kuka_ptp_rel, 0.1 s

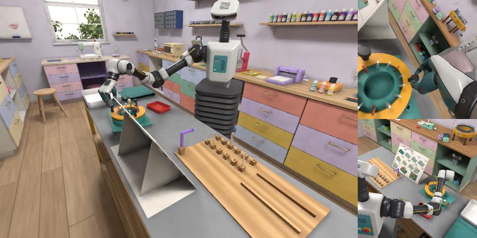R joints 41 47 83 46 -84 -4, 558 -527 121, -1 0 -100, 100 -3 -1, 10, tips 17 30 123, 16 64 125, 7 44 63, -10 42 57, -22 42 51. Torso joints 270. Base. Camera 1279 151 504, -83 -31 -46, -35 94 1

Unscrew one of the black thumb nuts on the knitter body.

PTP_REL {A1 4.13, A2 -0.61, A3 -5.69, A4 3.90, A5 -3.16, A6 -11.83}
GRIP(0.0)
